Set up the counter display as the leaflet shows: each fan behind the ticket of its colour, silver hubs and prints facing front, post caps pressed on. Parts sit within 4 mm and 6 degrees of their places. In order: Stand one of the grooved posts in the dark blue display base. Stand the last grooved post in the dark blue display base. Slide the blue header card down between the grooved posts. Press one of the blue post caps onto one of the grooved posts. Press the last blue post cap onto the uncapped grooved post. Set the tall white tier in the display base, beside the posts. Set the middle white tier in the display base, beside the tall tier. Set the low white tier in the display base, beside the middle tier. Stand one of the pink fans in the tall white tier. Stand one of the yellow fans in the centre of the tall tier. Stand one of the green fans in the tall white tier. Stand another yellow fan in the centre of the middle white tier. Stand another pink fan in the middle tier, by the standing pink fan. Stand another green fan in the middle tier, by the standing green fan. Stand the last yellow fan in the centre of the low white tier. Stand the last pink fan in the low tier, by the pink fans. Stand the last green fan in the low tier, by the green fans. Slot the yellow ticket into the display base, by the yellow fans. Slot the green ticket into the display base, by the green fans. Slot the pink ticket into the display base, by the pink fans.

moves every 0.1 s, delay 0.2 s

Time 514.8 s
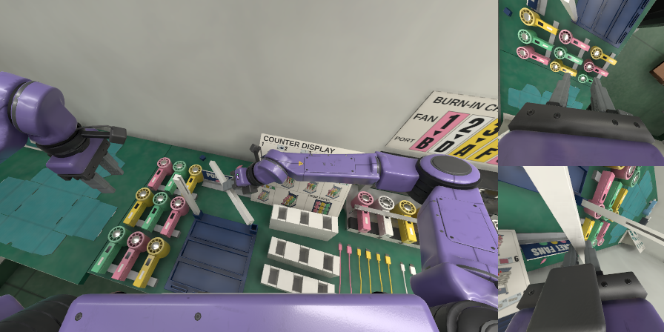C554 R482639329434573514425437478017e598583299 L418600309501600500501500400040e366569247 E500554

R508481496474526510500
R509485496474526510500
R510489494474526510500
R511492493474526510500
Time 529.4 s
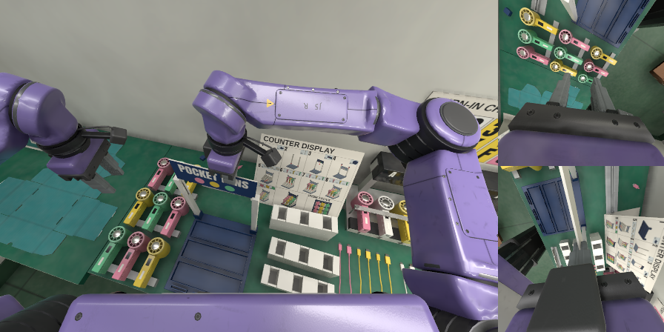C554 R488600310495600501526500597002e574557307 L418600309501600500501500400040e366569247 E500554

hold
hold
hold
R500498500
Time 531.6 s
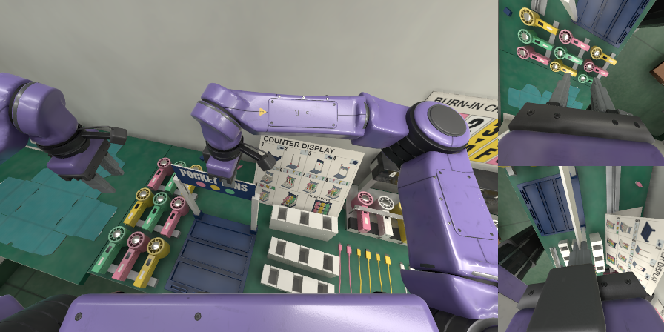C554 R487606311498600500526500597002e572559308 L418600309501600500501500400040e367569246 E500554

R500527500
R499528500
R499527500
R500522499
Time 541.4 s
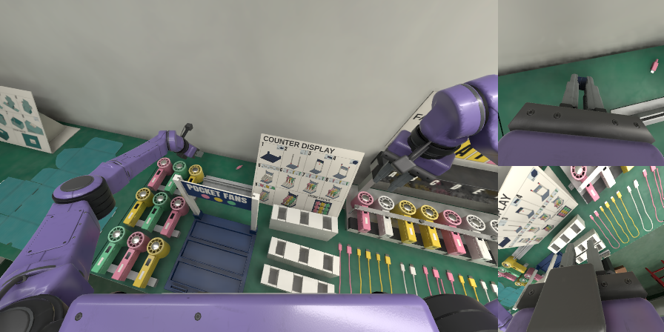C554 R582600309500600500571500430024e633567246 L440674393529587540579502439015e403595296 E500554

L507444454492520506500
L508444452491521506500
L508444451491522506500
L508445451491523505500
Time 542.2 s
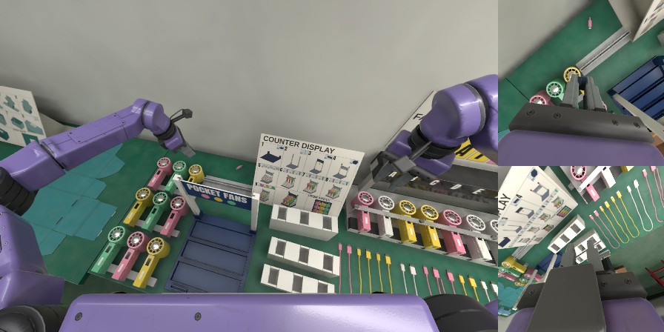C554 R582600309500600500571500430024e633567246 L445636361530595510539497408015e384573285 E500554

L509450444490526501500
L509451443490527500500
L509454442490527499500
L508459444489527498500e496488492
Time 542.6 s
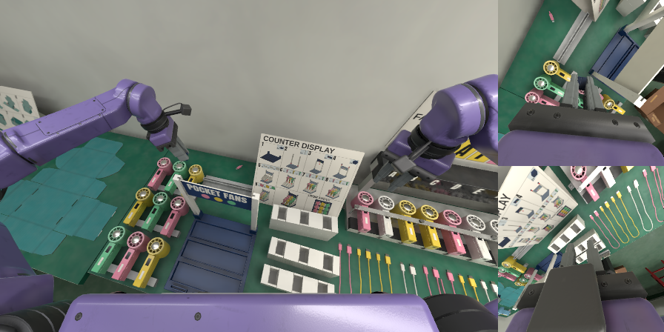C554 R582600309500600500571500430024e633567246 L448618342528596491510488401015e381565281 E500554

L507471453490522497500
L505485465492517497500
L503498480
L502505491498505499500
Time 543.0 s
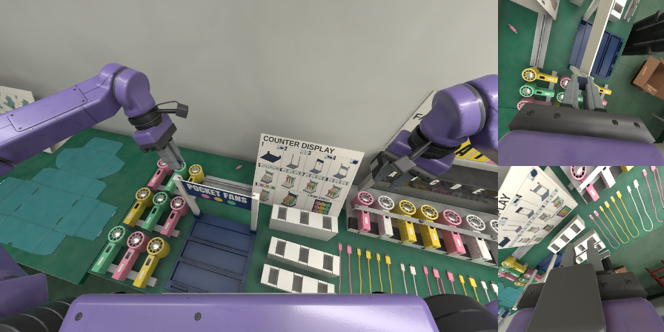C554 R582600309500600500571500430024e633567247 L450607325525593474482478404015e379561278 E500554

hold
hold
L500501500
hold
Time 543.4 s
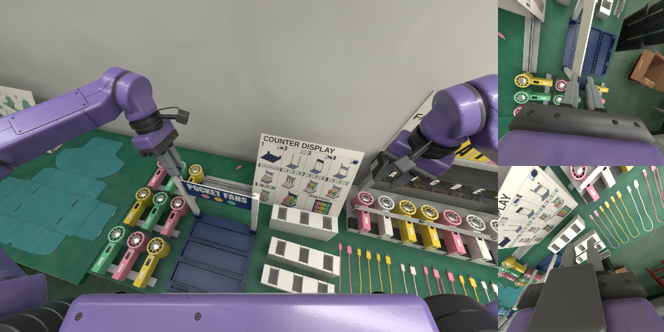C554 R582600309500600500571500430024e633567246 L451608322525592471478476405015e379562278 E500554

hold
L498498503499498501500
L495496508499495503500
L488498521498489507500
L481503533498481511500
L473510545497474515500
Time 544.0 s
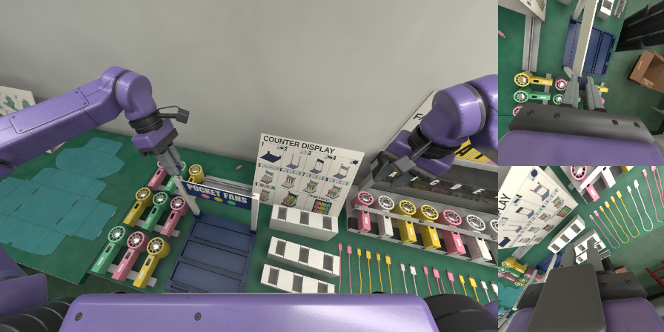C554 R582600309500600500571500430024e633567246 L450608323524593471481475405015e379561278 E500554

L468516551497468518500
L465519553498466519500
L464521551499464520500
L464522548500464520500
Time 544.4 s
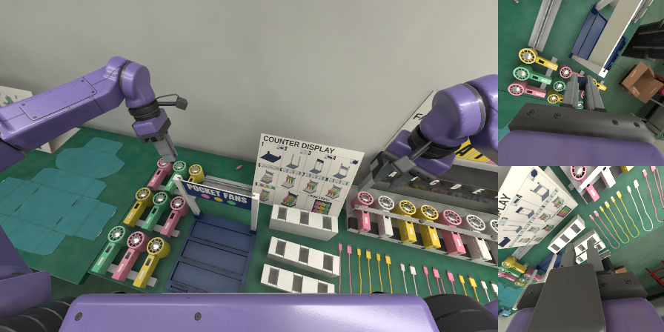C554 R582600309500600500571500430024e633567246 L441611339516595473518470406015e386559285 E500554

L464523544501464519500
L464524541503464519500
L463525538504464518500
L463526534505464518500
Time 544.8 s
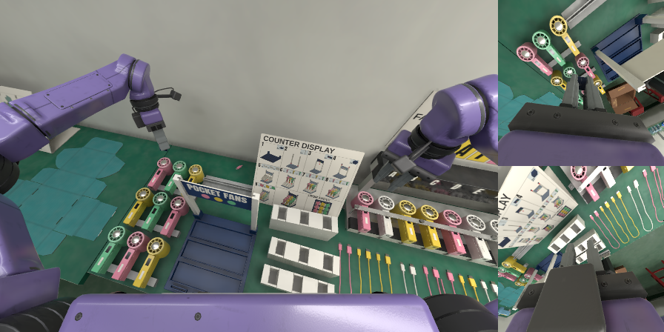C554 R582600309500600500571500430024e633567246 L428619356505597476562478424015e393560293 E500554

L464527531506463518500
L464528527507463518500
L464528524508463517500
L464529521509464516500
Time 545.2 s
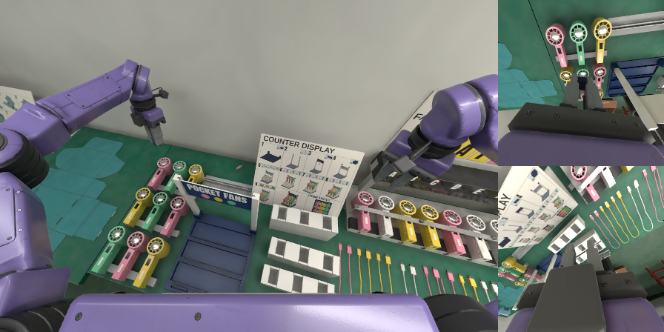C554 R582600309500600500571500430024e633567246 L415628368493598480591498458015e400565298 E500554

L464530518510464516500
L463531514511464516500
L464531511512464515500
L464532507514465515500
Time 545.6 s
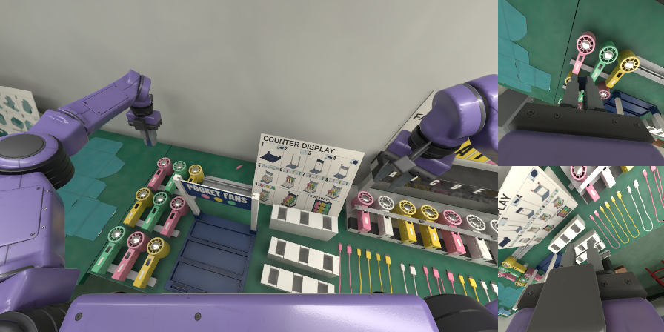C554 R582600309500600500571500430024e633567246 L403638375482597484598519502015e405571301 E500554

L464532504515465514500
L463533500516465514500
L464534497517465513500
L465535494518465512500
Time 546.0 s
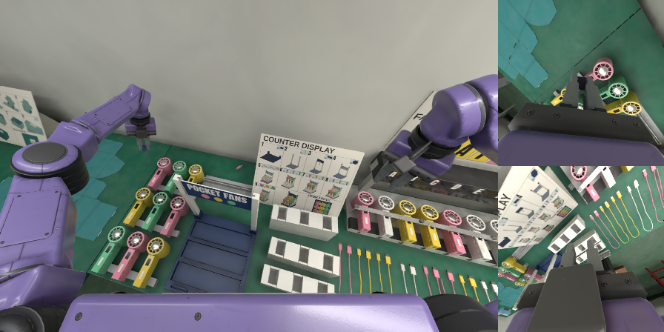C554 R582600309500600500571500430024e633567246 L390649377470595489583531547015e405578301 E500554

L465536491518466512500
L464537487519466511500
L465537484520467511500e484521486
L465537481521468510500
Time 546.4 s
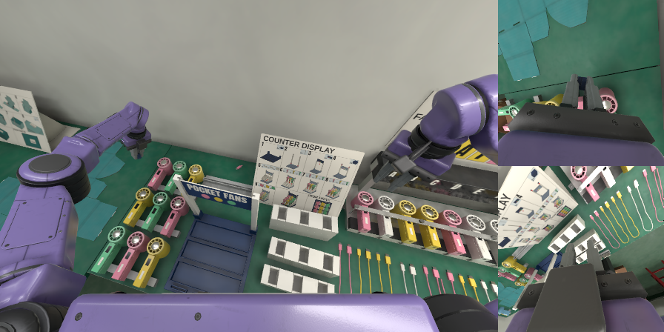C554 R582600309500600500571500430024e633567246 L379660375461592494555529579015e403583299 E500554

L467538480521470510500
L473537481517476508500
L481535485513482506500
L489529492508490503500
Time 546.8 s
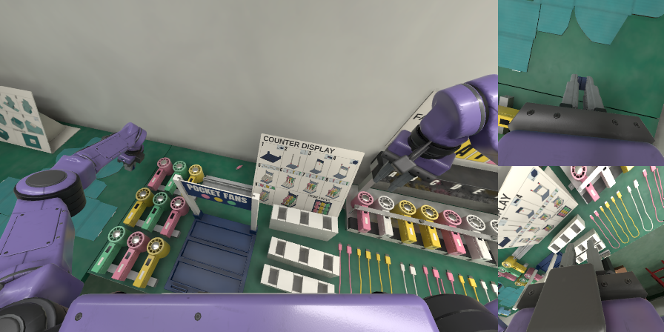C554 R582600309500600500571500430024e633567246 L367673369451587498516512598015e397590294 E500554

L496522496
L499516499
L500511499
L500508500
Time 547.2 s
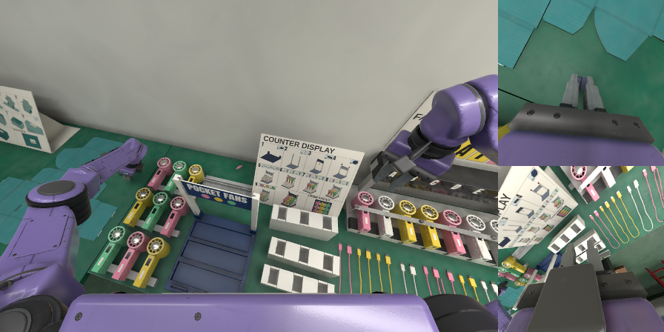C554 R582600309500600500571500430024e633567246 L361685365447585500500500600015e399598293 E500554

L500506500
L500504500
hold
hold
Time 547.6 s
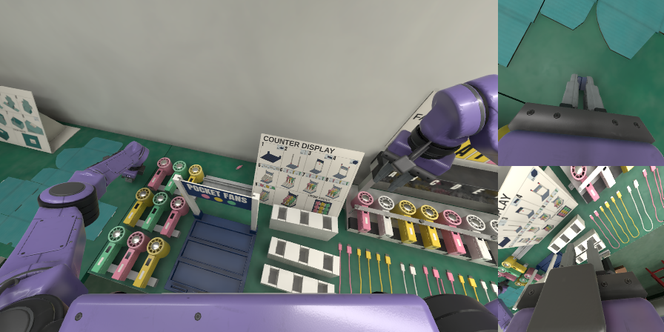C554 R582600309500600500571500430024e633567246 L361688365447585500500500600015e401600293 E500554

L501502500
L501503500
hold
hold
hold
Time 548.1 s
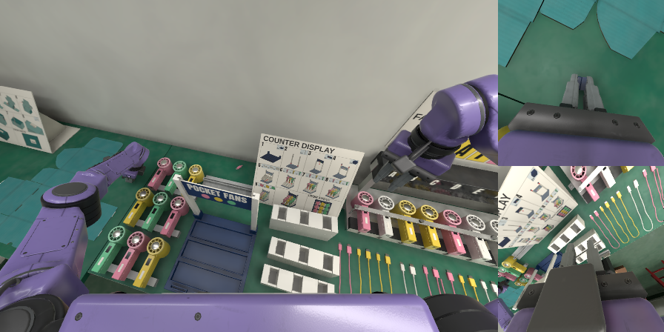C554 R582600309500600500571500430024e633567247 L361688365446584500500500600015e401600294 E500554

L501502500499500499527
L501499500
L500496500
L499489501
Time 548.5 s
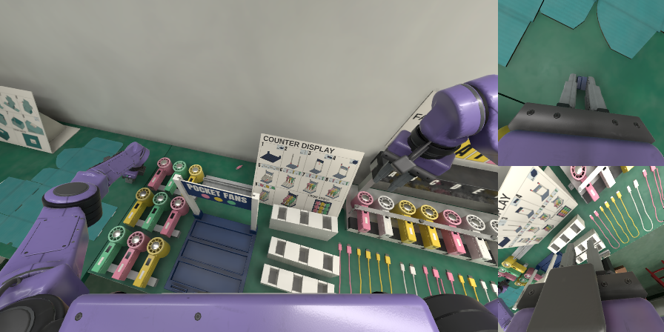C554 R582600309500600500571500430024e633567247 L362689365447585500500500600036e402600294 E500554

L500481503501503500500
L500474507501507499500
L499474515502516497500
L499479522502525496500
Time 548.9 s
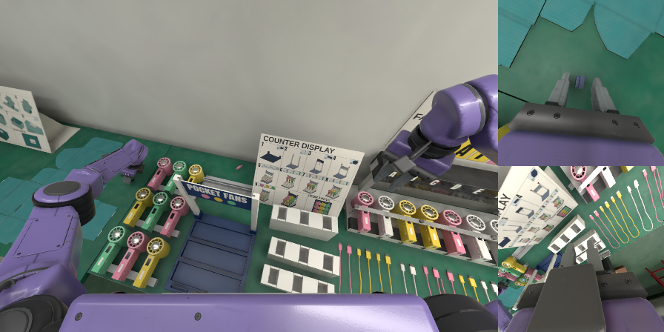C554 R582600309500600500571500430024e633567246 L362683366447585502503500600042e397595292 E500554

L499485526503533496500
L500487526505537497500
L500489520506540498500
L500490514508541500500
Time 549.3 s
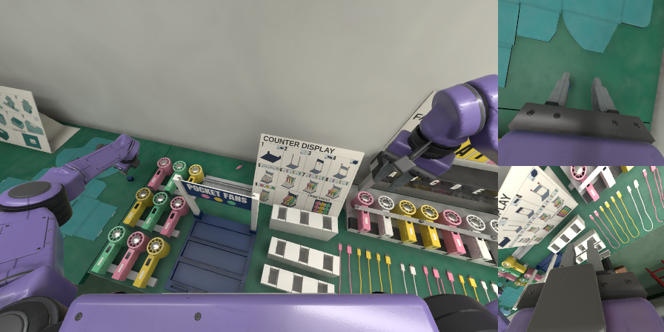C554 R582600309500600500571500430024e633567246 L361677374454587519532497595042e391592289 E500554

L500491506509541503500
L500492500510540505500
L501492492512539507500
L501492486513538508500
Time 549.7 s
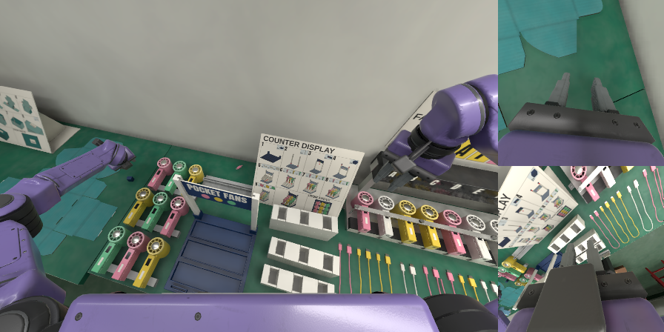C554 R582600309500600500571500430024e633567246 L361674378469583546573490568042e382589280 E500554

L501493477514537510500
L501495473515535511500
L501501472514529510500
L502508476511522508500
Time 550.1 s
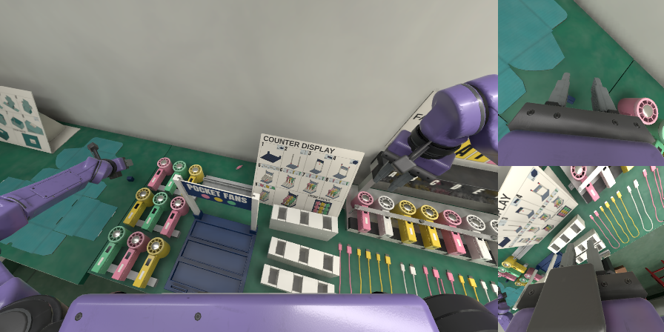C554 R582600309500600500571500430024e633567246 L362670372489570570597494522042e372585263 E500554

L502513484507514505500
L500513492
L500509498
hold
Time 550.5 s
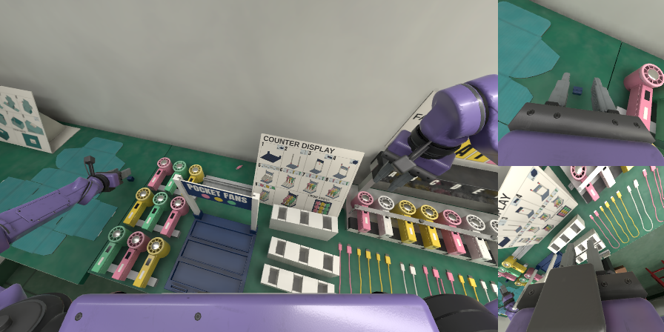C554 R582600309500600500571500430024e633567246 L362674365499562579600500501042e370588256 E500554

hold
hold
hold
hold
L500504499499500500500
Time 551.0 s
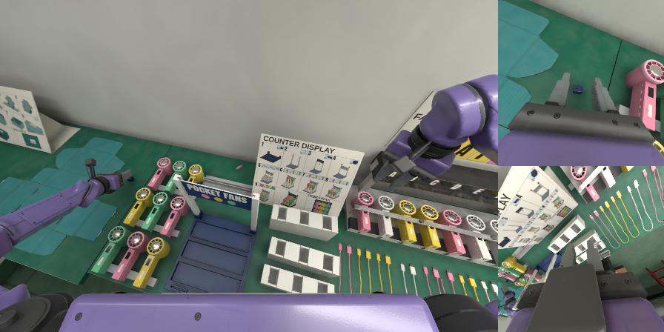C554 R582600309500600500571500430024e633567246 L362675365500562579600500500042e370589256 E500554

L499508499
L499514499498501500500
L499519499
L500522500
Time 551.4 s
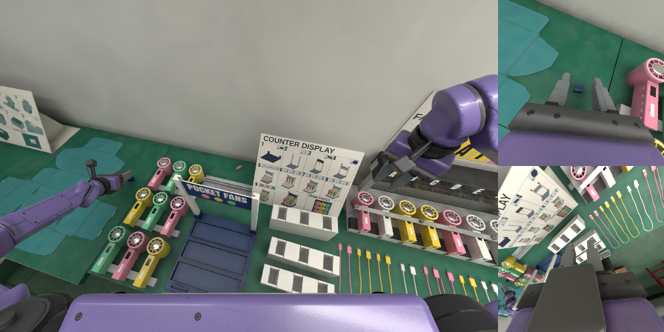C554 R582600309500600500571500430024e633567246 L362677365500563578600500500042e371590257 E500554

L500524499
L501520499
L500515499
L500508500
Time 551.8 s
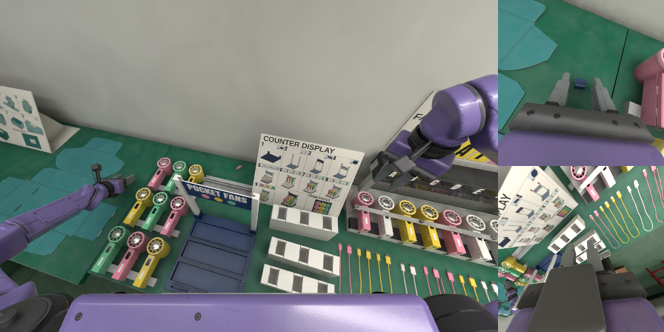C554 R582600309500600500571500430024e633567246 L362684365500563577600500499042e372593260 E500554

hold
L500501500
hold
hold
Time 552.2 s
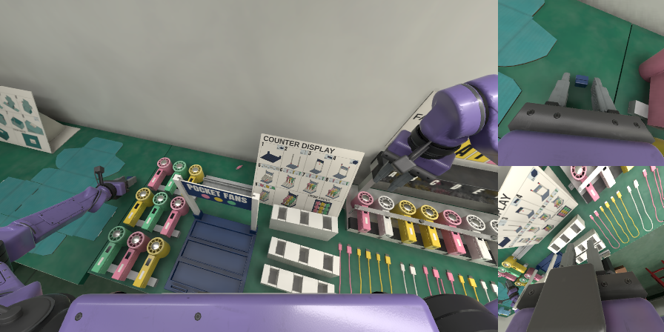C554 R582600309500600500571500430024e633567246 L362687365500563578600500500042e374596261 E500554

L500500500500500500460
L500500500500500500460
L500500500500500500470
hold
L500499500
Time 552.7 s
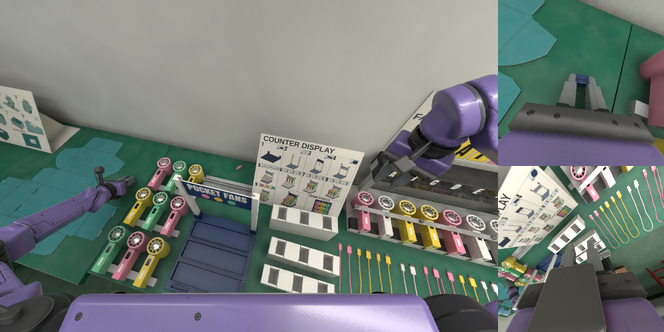C554 R582600309500600500571500430024e633567246 L362687365500563577600500500022e374597261 E500554

L500495500
L501489500
L505479500499501503500
L510469501497503507500
L521458502493507514500
L532451501489511520500
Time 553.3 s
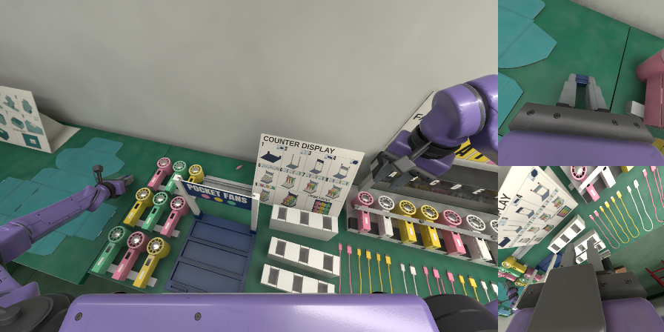C554 R582600309500600500571500430024e633567246 L363683365499564577600502499022e372592258 E500554

L543448499485515525500
L548447497482518528500
L551447494480521529500
L551446491479522528500e502488509
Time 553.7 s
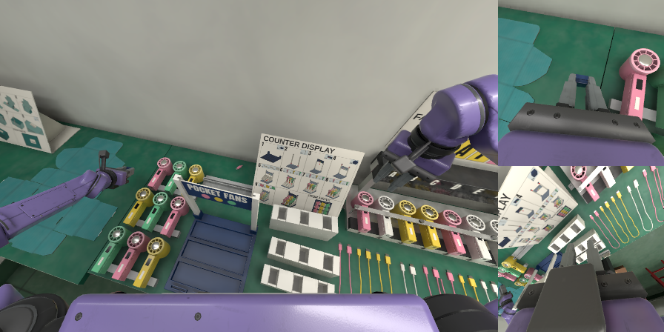C554 R582600309500600500571500430024e633567246 L374666365492572569595525484022e369581257 E500554

L552448488478523527500e504490515
L552449485477523525500
L553451481476524524500
L553452478475525523500
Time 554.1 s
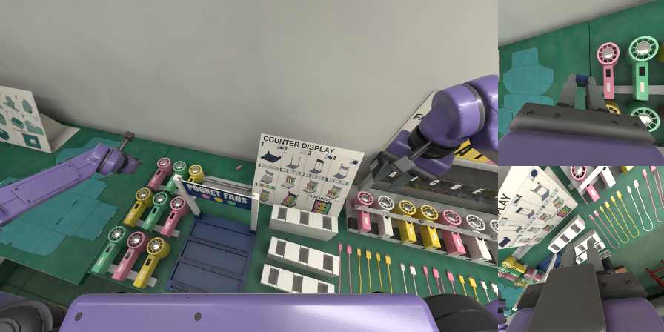C554 R582600309500600500571500430024e633567246 L392647362482583553574547452022e370577260 E500554

L553454474474526521500
L552455471473526519500
L552458467471526517500
L553459463471526515500
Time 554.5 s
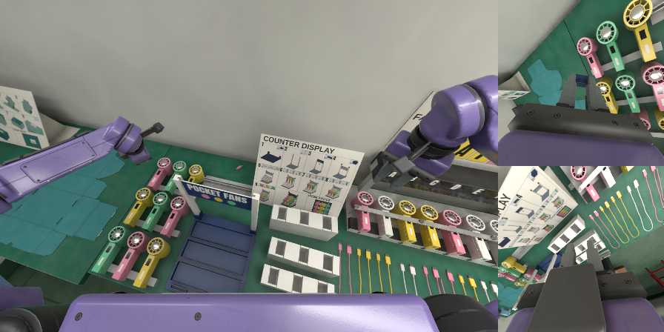C554 R582601309500600500571500430024e633567246 L408632356473589537546545424022e373572268 E500554

L553461460470527513500
L553462457470527511500
L552465454469526509500e537463527
L549469453470525508500e538467524
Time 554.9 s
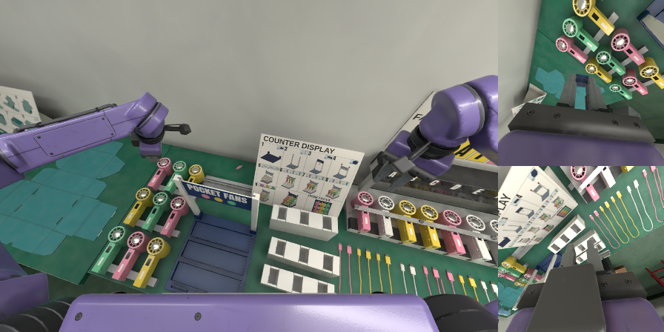C554 R582601309500600500571500430024e633567246 L426618343465592516510521403022e382560280 E500554

L541480459474521505500
L531491469480516503500
L518502481488509501500
L509507491
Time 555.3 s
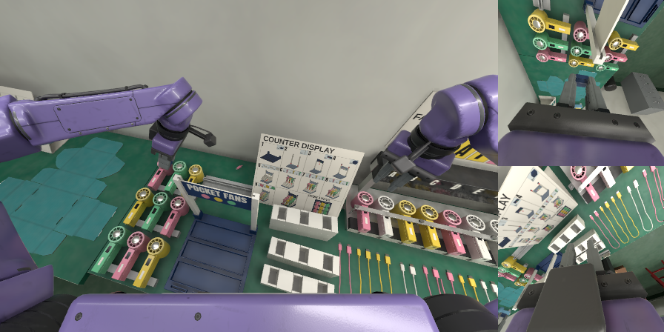C554 R582600309500600500571500430024e633567246 L444607326456590495477483404022e395547290 E500554

L502507497498501500500
hold
hold
hold
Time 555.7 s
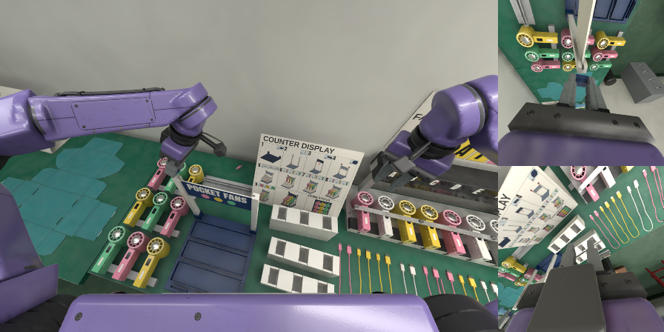C554 R582600309500600500571500430024e633567246 L448608323455589490472476407022e398548291 E500554

hold
L500504501
L500507501
L501508501
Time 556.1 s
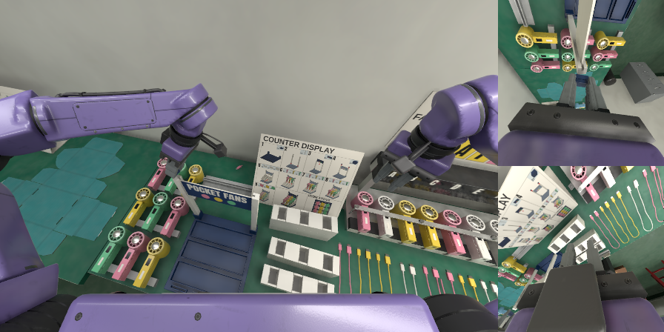C554 R582600309500600500571500430024e633567246 L448609323455589490472476407022e397548292 E500554

L501506500
L503503499
L504501497
L504500495501500501500
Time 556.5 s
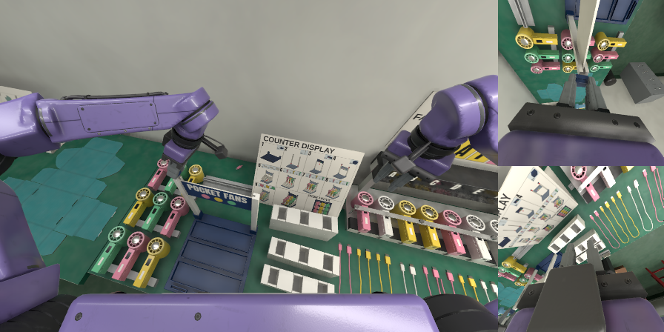C554 R582600309500600500571500430024e633567246 L448611323455589490472476407022e398549292 E500554

L502500494503500502500
L501500495507500504500
L501500496510500505500
L501501497511500506500
